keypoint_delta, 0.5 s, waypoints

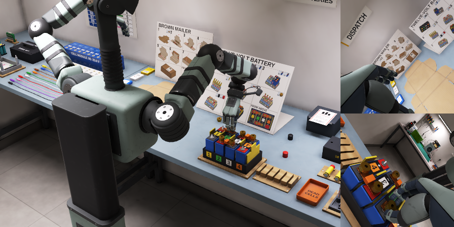R 193 959 1539, 0 100 0, -49 0 -87, 18, tips 12 24 105, 20 54 105, 6 54 105, -9 34 55. L -257 687 1868, 0 100 0, -63 0 -78, 81, tips 13 10 103, 18 -89 104, 3 -89 105, -11 -90 102. Base. Camera 1087, -3 50 87, 100 6 0

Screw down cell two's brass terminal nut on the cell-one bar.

R501501497500499469496499534t503526490i498489496m499488494r500500497 L501500500499500499499500499 B500500500
